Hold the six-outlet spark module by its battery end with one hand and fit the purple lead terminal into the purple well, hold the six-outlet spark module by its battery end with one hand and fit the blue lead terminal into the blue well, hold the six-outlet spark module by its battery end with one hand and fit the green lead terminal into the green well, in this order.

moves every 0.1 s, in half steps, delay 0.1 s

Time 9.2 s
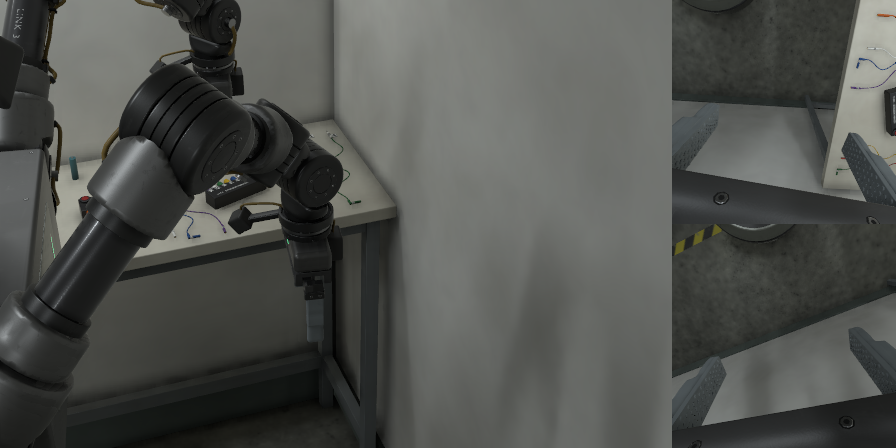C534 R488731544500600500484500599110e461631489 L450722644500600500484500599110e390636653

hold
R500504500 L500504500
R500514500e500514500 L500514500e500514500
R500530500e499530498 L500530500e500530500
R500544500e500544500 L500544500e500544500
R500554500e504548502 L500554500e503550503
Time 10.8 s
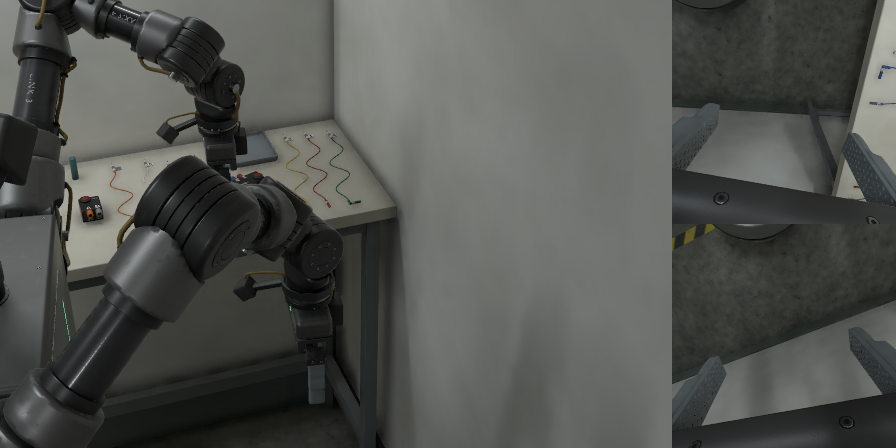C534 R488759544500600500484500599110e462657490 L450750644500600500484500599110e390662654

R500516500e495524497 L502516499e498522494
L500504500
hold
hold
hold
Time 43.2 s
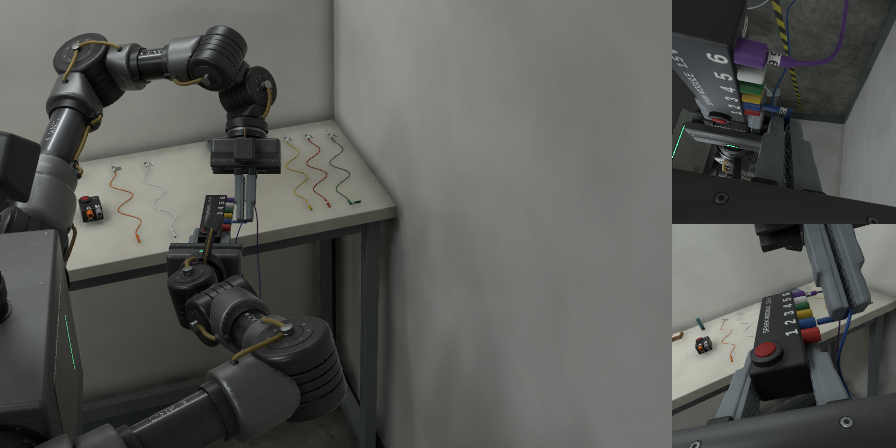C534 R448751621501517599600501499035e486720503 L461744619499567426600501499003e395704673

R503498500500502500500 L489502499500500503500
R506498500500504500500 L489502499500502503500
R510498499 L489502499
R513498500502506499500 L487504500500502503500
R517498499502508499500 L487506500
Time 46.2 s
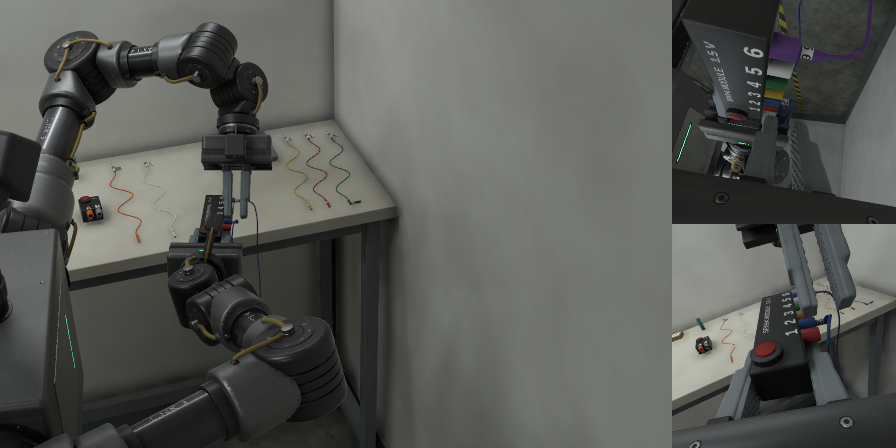C534 R448751621500517598600502499036e486720503 L458741619499567426600501499013e392703673

L535440557521510463500e491412465
L550462586528514453500e496414461
L561488606532518452500e508436467
L566510617537518450500
L563526617539520453500
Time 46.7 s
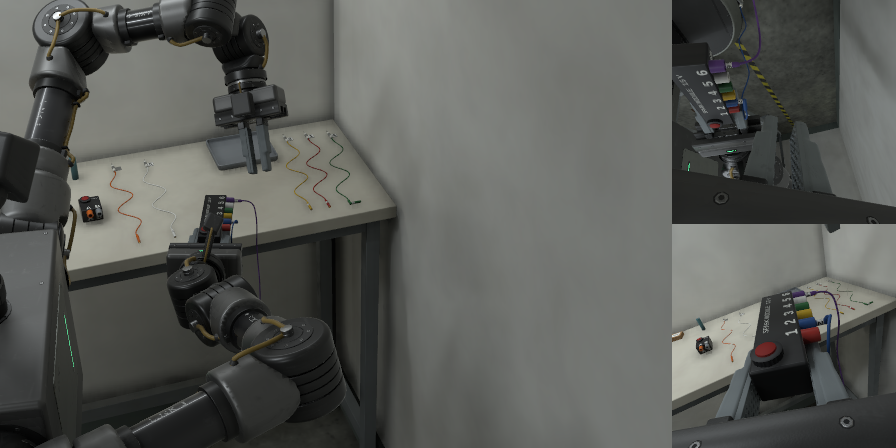C534 R448751621500517599600502499036e486720503 L469731638517578440594468485013e392685665

L558542614542520457500
L552554608543520458500
L550564605547522460500
L548570606549522461500
L546574603550522466500
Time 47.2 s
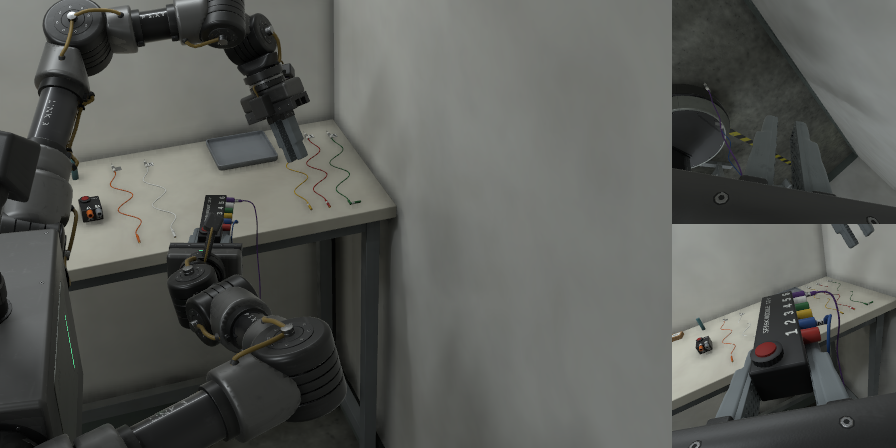C534 R448751621500517598600502499036e486720503 L483743666539585465571448452013e394685665

L546574603552520469500
L544572601553520470500
L544572601556520473500
L543572603557520478500
L543572600557520480500
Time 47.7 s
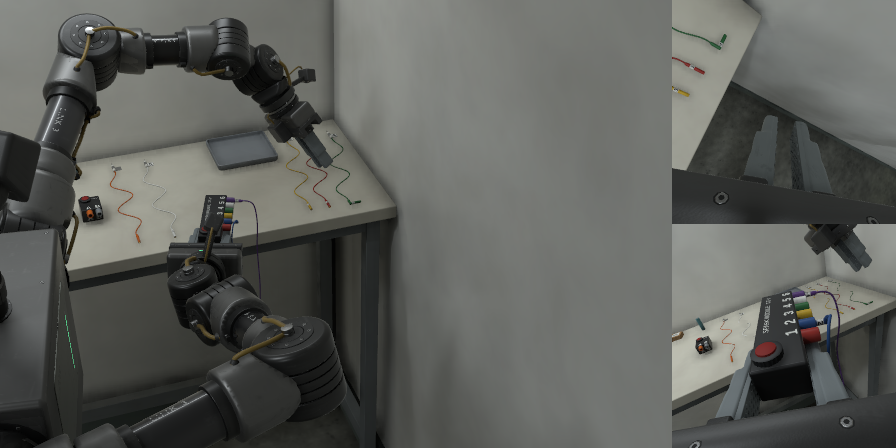C534 R448751621501517598600502499036e486720503 L495761692556583494547463420013e397694669

L538576591557518483500
L531578576554516486500
L519570550541510489500
L508562525528506492500
R499498498502500499500 L502552509517504496500e502534509
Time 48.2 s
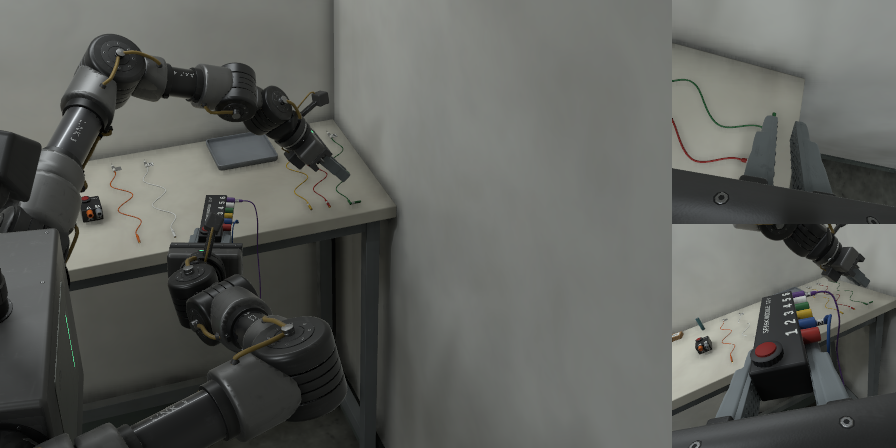C534 R448751621500517598600502499036e486720503 L503779710566573518532495405013e403703671

L500540500
L499522498
hold
hold
hold
hold
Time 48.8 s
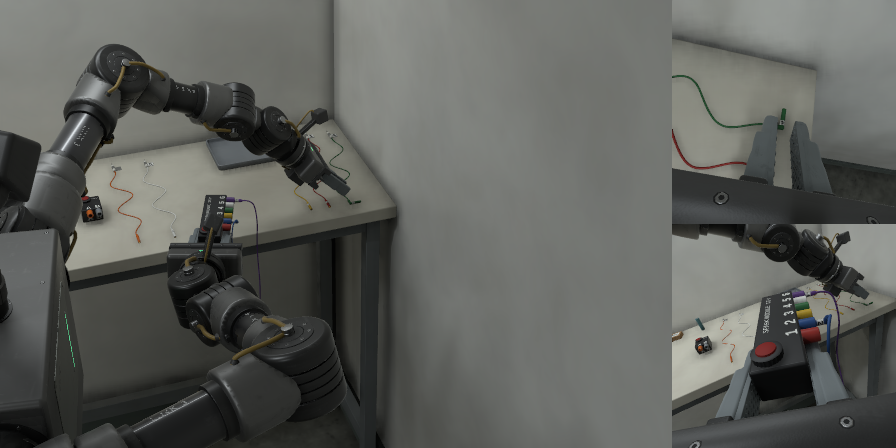C534 R448751621501517599600501499036e486720503 L503786711567571521530500405013e404709672

L513514502500498500500
L524528506500496500500
L529534507500494500500
L528530508
L522522507502496499500
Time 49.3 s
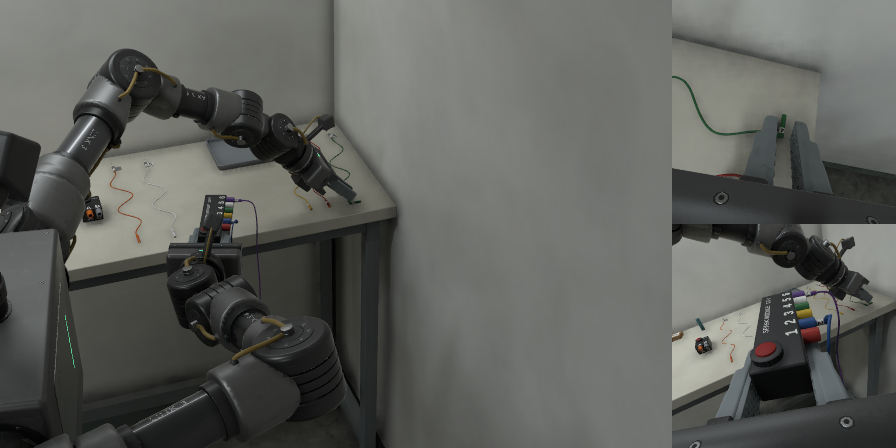C534 R448751621501517599600501499036e486720503 L506791712567571523533500405013e410711671

L515516505
L510508502
L504504502500498500487
hold
hold
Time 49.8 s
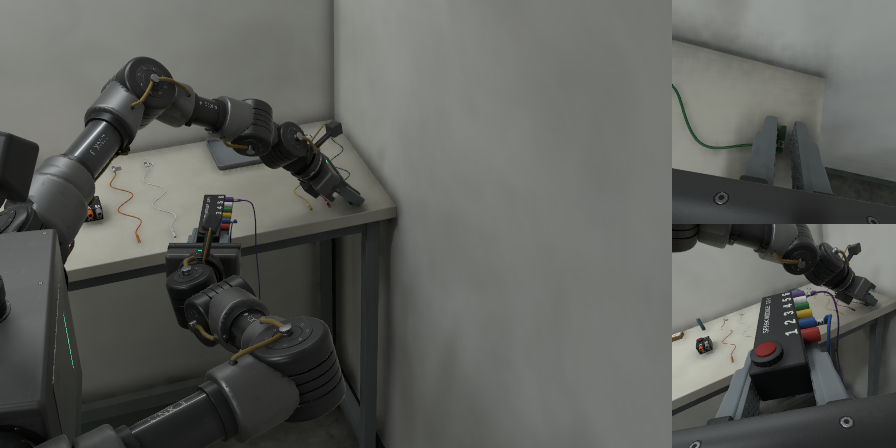C534 R448751621501517599600501499036e486720503 L510794713566571525535500406013e415713670

hold
hold
hold
hold
L502504499
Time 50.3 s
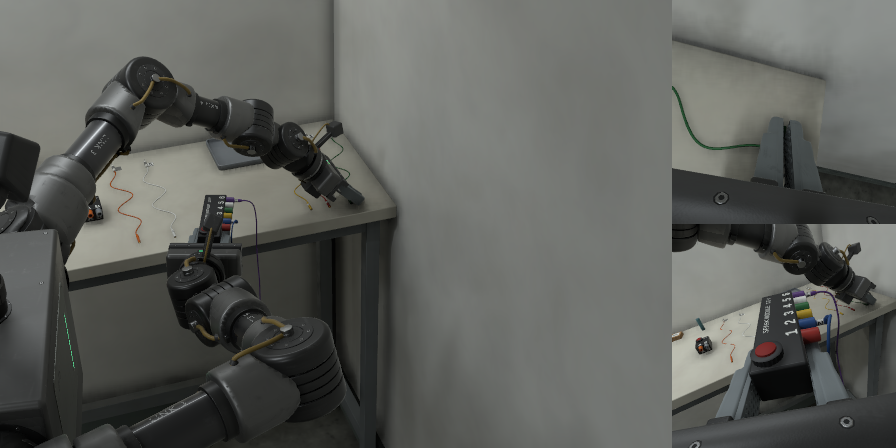C534 R448751621501517599600501499036e486720503 L510794713566570525535500406004e415713670

hold
hold
L502478499
L502446499
L502408499
